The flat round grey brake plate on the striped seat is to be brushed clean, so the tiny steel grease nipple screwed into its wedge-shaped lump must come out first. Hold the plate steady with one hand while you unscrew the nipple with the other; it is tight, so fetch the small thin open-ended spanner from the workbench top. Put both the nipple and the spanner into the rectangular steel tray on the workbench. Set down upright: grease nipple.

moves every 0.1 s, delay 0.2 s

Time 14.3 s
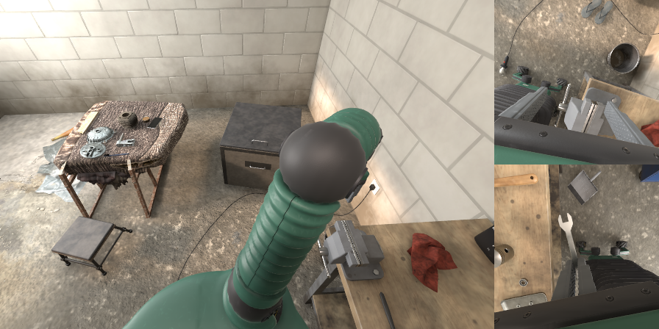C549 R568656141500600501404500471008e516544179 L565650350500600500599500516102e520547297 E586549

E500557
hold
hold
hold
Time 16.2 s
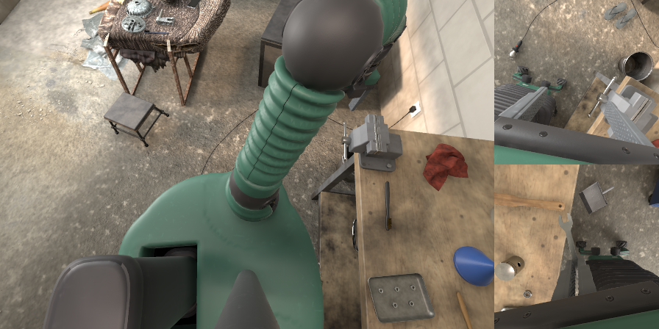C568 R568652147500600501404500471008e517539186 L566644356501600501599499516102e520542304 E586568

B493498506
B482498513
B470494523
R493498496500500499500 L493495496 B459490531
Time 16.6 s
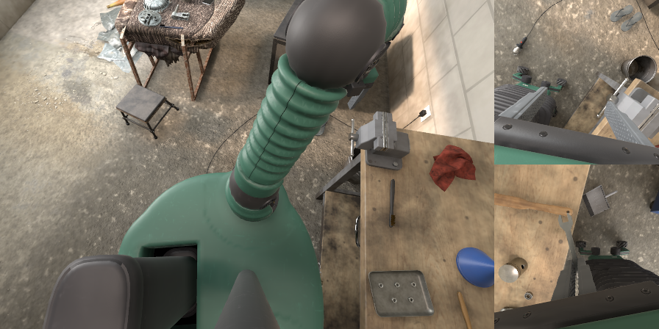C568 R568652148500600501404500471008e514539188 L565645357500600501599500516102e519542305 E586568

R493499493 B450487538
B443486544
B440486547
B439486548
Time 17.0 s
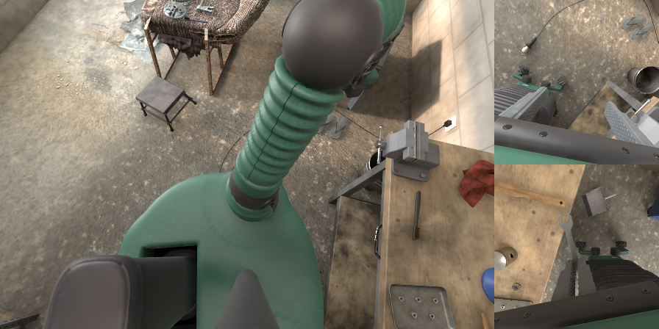C568 R567651146500600500404500471008e515539183 L564645354500600500599500516102e519542299 E586568

B440486547
B445488544
B452489539
B460491531
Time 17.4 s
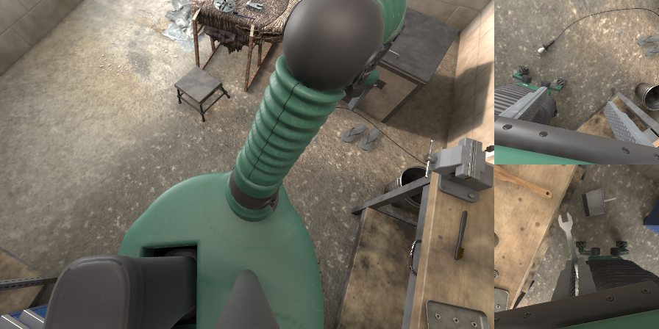C568 R568651146500600500404500471008e516539184 L565645355500600500599500516102e520542301 E586568

B471494523
B484497513
hold
hold
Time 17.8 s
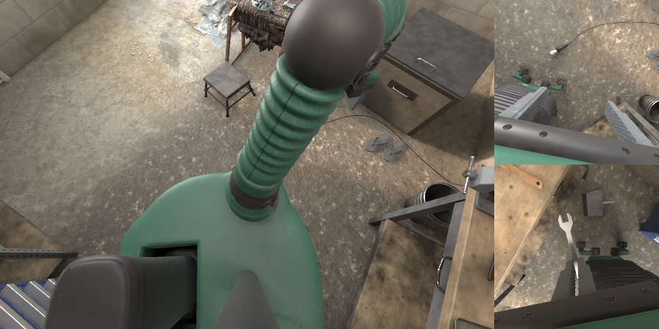C568 R569651147500600500404501471008e517539185 L566645355501600500599499516102e521542302 E586568

hold
hold
hold
hold
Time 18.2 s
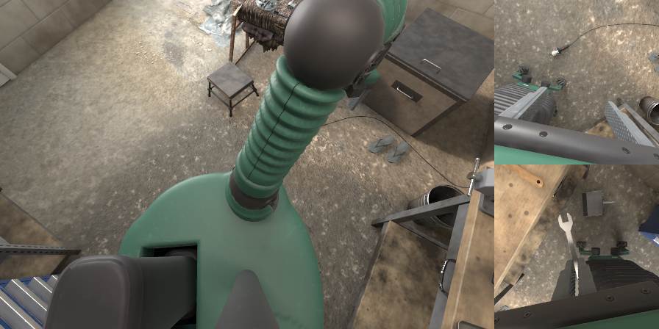C568 R568651146500600500404500471008e515539184 L565645355500600500599500516102e519542302 E586568

hold
hold
hold
hold
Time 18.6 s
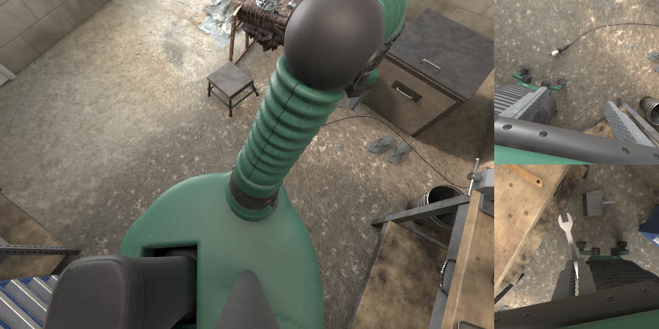C568 R568651146500600500404500471008e516539184 L565645355500600500599500516102e520542302 E586568

hold
B497501498
B491502495
B484505490
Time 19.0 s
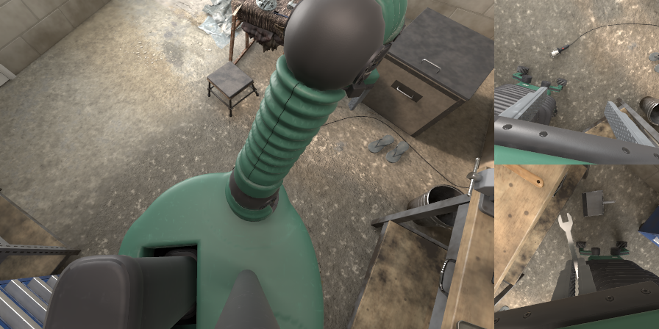C568 R568651146500600500404500471008e516539184 L565645355500600500599500516102e520542301 E586568

B477507485
B469509481
B462511477
B457513473
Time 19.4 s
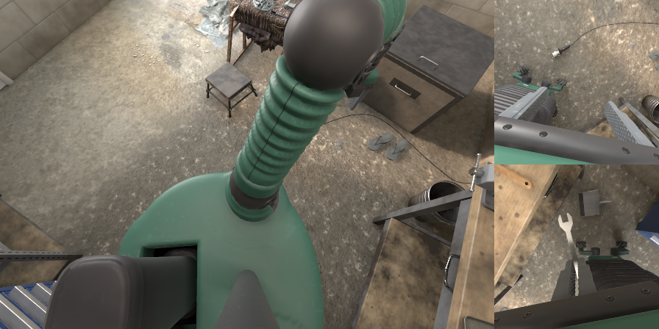C568 R567652147500600500404500471008e514539185 L564645355500600500599500516102e518542302 E586568

B452515469
B447517466
B442518464
B439519462
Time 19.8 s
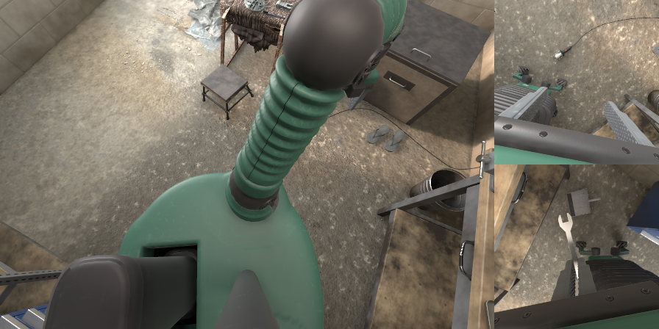C568 R568652147500600501404500471008e515539185 L565645355500600500599500516102e519542302 E586568

B436520460
B434521458
B433522457
B433522457
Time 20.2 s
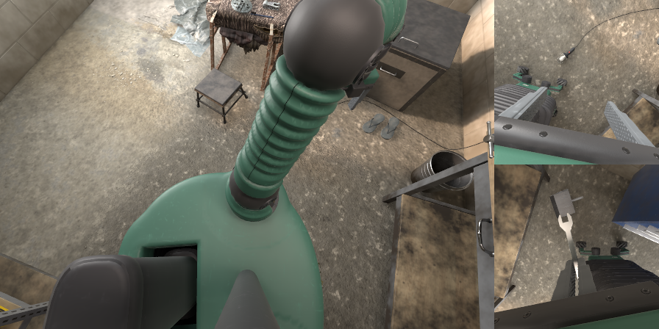C568 R568651147500600501404500471008e515539185 L565645355500600500599500516102e520542302 E586568

B433521458
B435521459
B437520460
B439519461
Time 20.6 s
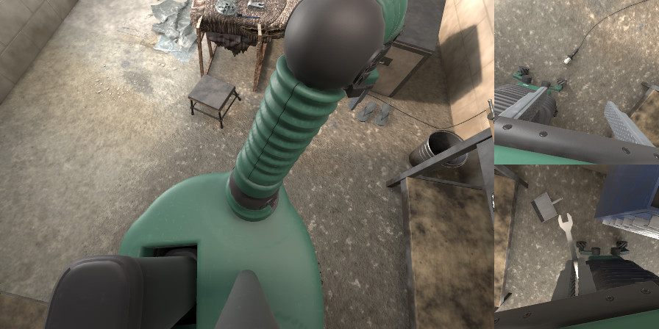C568 R568651147500600501404500471008e516539185 L565645355500600500599500516102e520542302 E586568

B442518463
B447517466
B452515470
B457513473
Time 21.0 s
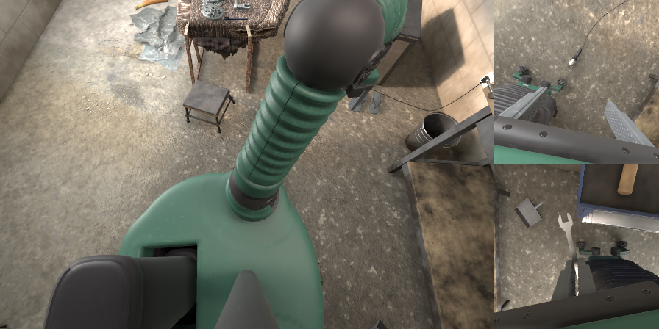C568 R568651147500600500404500471008e516539185 L565645355500600500599500516102e520542302 E586568

B463511477
B470509481
B477507485
B484504490
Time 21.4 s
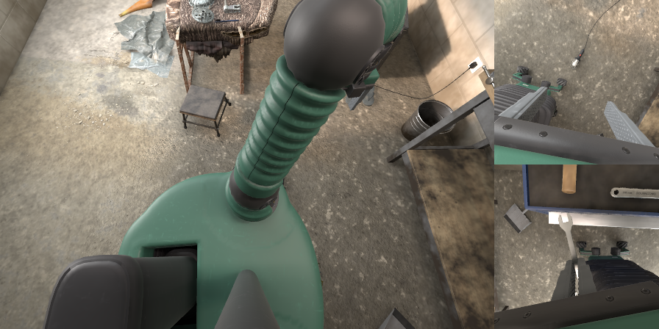C568 R568651146500600500404500471008e517539184 L566645355500600500599500516102e521542301 E586568

B491502495
B496502498
B494505500
B486510500
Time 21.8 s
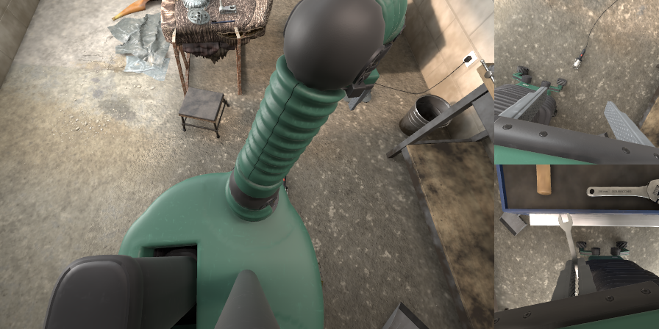C568 R568651146500600500404500471008e517539184 L566645355500600500599500516102e521542301 E586568

B476517500
B468523500
B462527500
B456531500
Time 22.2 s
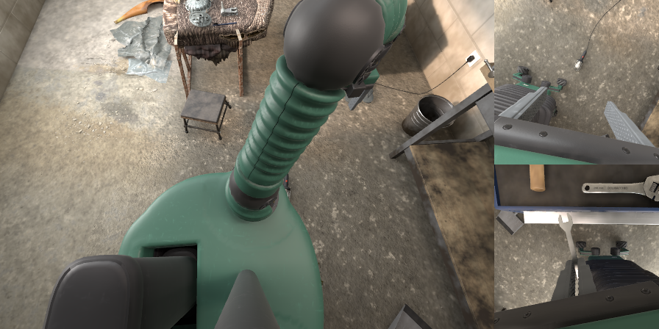C568 R567652147499600501404499471008e513539186 L564645356500600501599500516102e517542304 E586568

B451534499
B448537499
B446538500
B445538500
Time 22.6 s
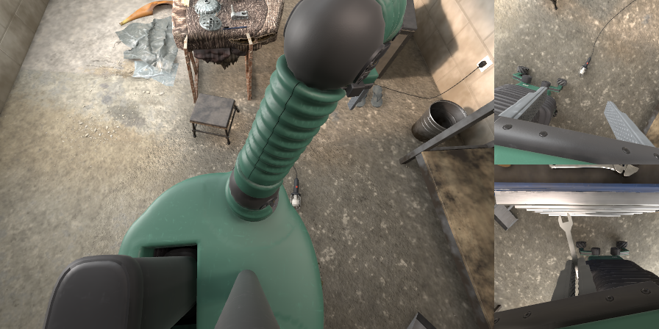C568 R568651147500600500404500471008e515539185 L565645356500600500599500516102e519542302 E586568

B446538499
B448537499
B451534500
B455531500
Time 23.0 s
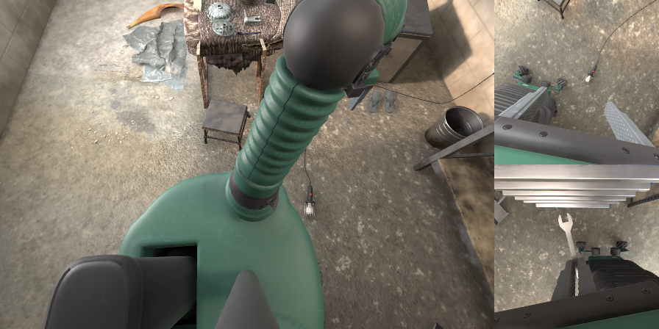C568 R568651146500600500404500471008e516539184 L565645355500600500599500516102e520542302 E586568

B461528500
B468523500
B475517500
B483512499
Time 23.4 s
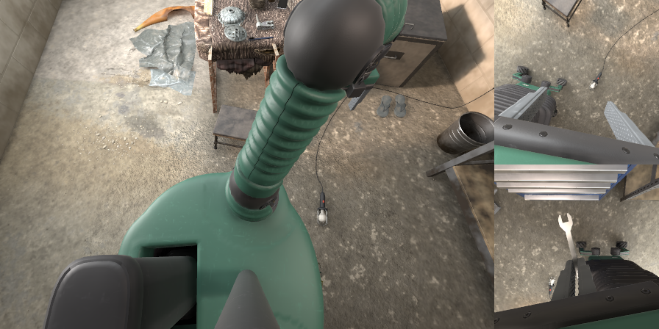C568 R568651146500600500404500471008e517539183 L566645355501600500599500516102e521542301 E586568

B491506500
B497503500
B496504501
B492510502
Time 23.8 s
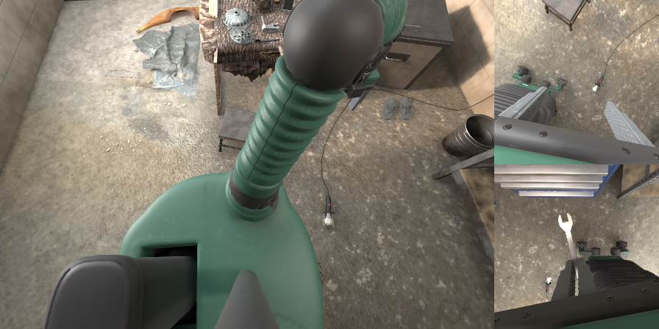C568 R569651145500600500404500471008e517539182 L566645354501600500599499516102e521542300 E586568

B487515502
B483520503
B478525504
B474529505
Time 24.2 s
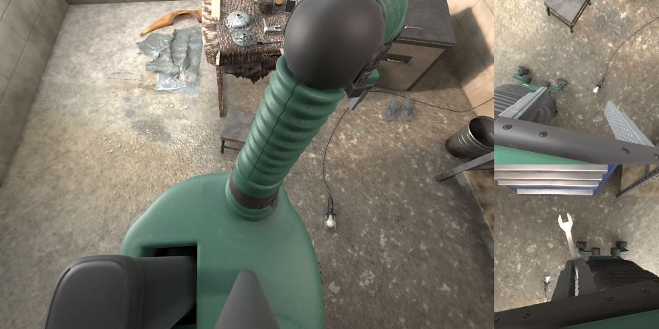C568 R568652147499600501404500471008e514539187 L565645356500600501599500516102e518542304 E586568

B471532505
B468536506
B464539507
B461542507
